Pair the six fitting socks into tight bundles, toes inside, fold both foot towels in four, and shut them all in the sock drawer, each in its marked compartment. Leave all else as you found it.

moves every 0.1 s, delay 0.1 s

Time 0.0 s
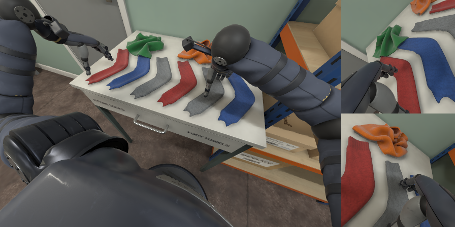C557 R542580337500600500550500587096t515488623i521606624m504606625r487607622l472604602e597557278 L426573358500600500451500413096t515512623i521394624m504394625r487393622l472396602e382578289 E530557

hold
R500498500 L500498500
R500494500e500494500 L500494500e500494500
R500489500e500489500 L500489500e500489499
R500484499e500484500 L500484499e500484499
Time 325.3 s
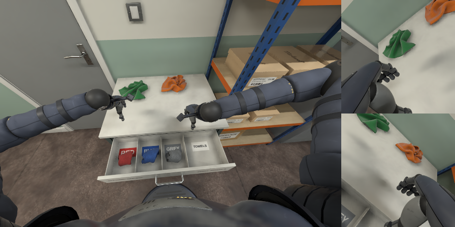C552 R527627337501600500477500597076t515501624i521592625m504592626r488593622l472595607e605542308 L436620347500600499520499402076t515499624i521407625m504407625r487407622l472406607e376569272 E495552

L490498507501499501500
hold
L500500500500500500500
hold
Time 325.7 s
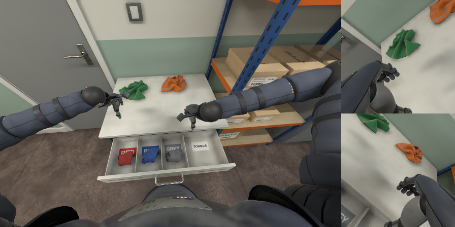C552 R527627337501600500477500597076t515501624i521592625m504592626r488593622l472595607e605542308 L433619348500600500520500402076t515499624i521407625m504407625r487407622l472406607e376569272 E495552

L500500500
R498500501t500505500i500495500m500496500r500496500l500499501
R492499504t500512500i500488500m500488500r500489500l500491502
R484499507t500512500i500488500m500488500r500489500l501489502
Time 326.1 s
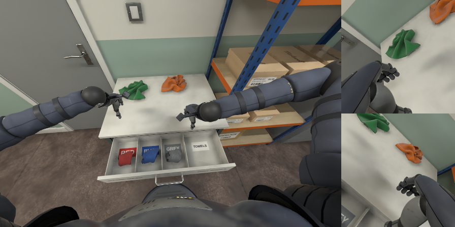C552 R525627338501600500477500597065t515506624i521586625m504587626r488588622l472590609e603542309 L433619348500600500520500402076t515499624i521407625m504407625r487407622l472406607e376569272 E495552

R478498510500499500500t500511500i500488500m500488500r500488500l500488500
R475497512t500508500i500495500m500494500r500495500
R474498512t500503500i500496500m500495499r500495500l499497498
R474498513501499501500t500503500l500499499
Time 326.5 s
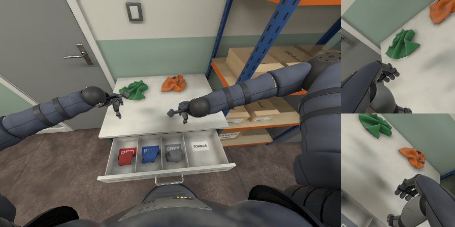C552 R515626342501600500476500597043t515517624i521576625m504576625r488577622l472578609e594541315 L433619348500600500520500402076t515499624i521407625m504407625r487407622l472406607e376569272 E495552

R474498513i500497500l500499500
R473497513t500511498i500493499m500496499e475497510
R474497513500499500500t500501500i500501500m500500501e474497509
R475497512i500502500e476500508
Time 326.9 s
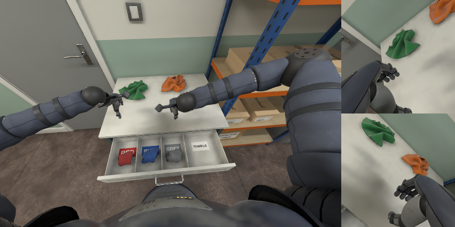C552 R503625348500600500474500597033t515524624i521571625m504573625r488575622l472577609e583541319 L433619348500600500520500402076t515499624i521407625m504407625r487407622l472406607e376569272 E495552

R478498510e481500506
R482499509501499501500i500501500m500501500
R489499505
R496499501500500500500
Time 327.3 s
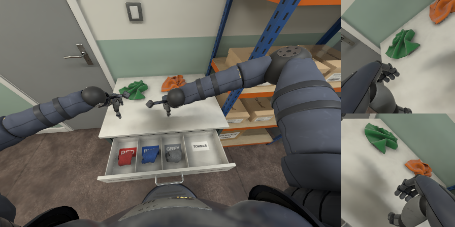C552 R495624352500600500473499596039t515520624i521574625m504575626r488575622l472577609e576541321 L433619348500600500520500402076t515499624i521407625m504407625r487407622l472406607e376569272 E495552

hold
hold
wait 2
R501500501
hold
